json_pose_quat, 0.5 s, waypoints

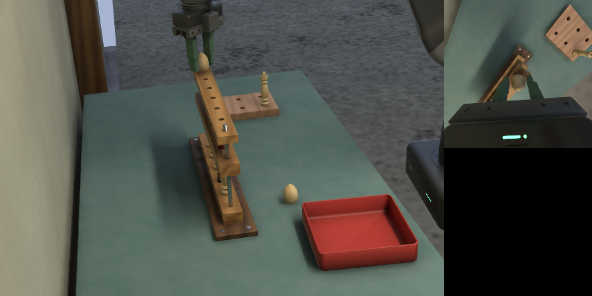R 618 -141 213, 0 0 -100, -67 -74 0, 38. Base. Camera 620 1335 736, -2 -90 -44, -100 5 -6
{"arm": {"position": [0.618, -0.141, 0.213], "rotation": [0.000, -0.934, 0.358, 0.000], "gripper": 0.038}, "base": [0.000, 0.000, 0.000]}

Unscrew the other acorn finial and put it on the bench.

{"arm": {"rotation": [0.000, -0.809, 0.588, 0.001], "gripper": 0.016}}
